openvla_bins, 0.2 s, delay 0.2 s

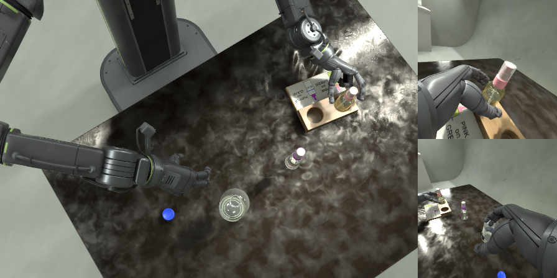R -35 56 1064, 27 -20 94, 84 52 -13, 50, tips 13 8 104, 20 71 105, 6 70 105, -8 34 56, -18 33 50. L 358 -108 1293, 11 96 25, -99 13 -4, 63, tips 12 -1 105, 20 -76 105, 5 -77 105, -8 -34 55, -18 -33 48. Base. Camera 1287, 0 -24 -97

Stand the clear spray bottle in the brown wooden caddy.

128 128 128 128 128 128 158 128 128 128 128 128 128 128 128 128 128 128 128 128 128 128 127 116 127 128 128 128 197 128 128 128 128 128 128 128 128 128 128 128 128 128 128 129 128 128 128
